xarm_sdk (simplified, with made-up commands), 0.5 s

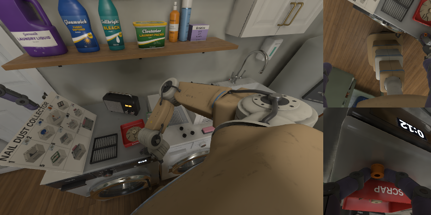R 347 -205 22, 54 -5 -84, 9 100 -1, 13, tips 0 -15 146, 0 14 146. L 399 96 485, 0 0 -100, 0 -100 0, 126, tips 0 75 146, 0 -74 147. Base. Head -45 44. Camera 74 -59 645, 51 -51 -70, -71 -71 0
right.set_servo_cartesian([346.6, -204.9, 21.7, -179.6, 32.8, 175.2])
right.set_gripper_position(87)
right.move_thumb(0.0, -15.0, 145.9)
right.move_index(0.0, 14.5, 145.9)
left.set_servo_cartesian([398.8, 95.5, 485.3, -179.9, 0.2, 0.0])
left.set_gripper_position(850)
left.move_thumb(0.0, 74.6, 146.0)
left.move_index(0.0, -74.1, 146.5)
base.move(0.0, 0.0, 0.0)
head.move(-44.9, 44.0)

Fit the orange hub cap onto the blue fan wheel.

right.set_servo_cartesian([333.8, -254.0, 44.2, -161.2, 12.6, 200.4])
right.set_gripper_position(0)
right.move_thumb(0.0, -1.5, 140.4)
right.move_index(0.0, -3.7, 138.6)
left.set_servo_cartesian([398.4, 95.8, 485.6, -179.9, 0.2, 0.0])
base.move(-0.1, -0.1, 0.0)
